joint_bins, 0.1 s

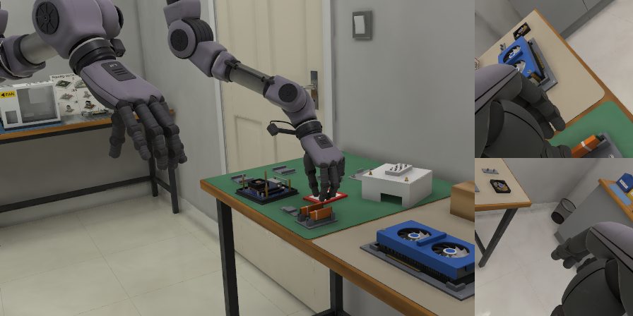R joints -14 8 119 5 -68 4, 400 -300 303, 0 0 -100, 100 0 0, 96, tips 15 -12 123, 26 105 124, 5 106 125, -16 106 122, -40 102 103. L joints 5 0 63 28 -39 -48, 448 212 78, -1 0 -100, -86 51 1, 16, tips 15 -32 124, 22 -62 125, 5 -62 125, -11 -40 66, -27 -37 60. Torso joints 763. Base. Camera 893 -809 475, -53 81 -26, 84 53 -7

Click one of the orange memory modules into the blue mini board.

128 128 128 128 128 128 255 128 128 128 128 128 128 128 128 128 128 128 128 128 128 128 128 129 126 132 130 125 43 128 128 128 128 128 128 128 128 128 128 128 128 128 128 128 128 128 128 128
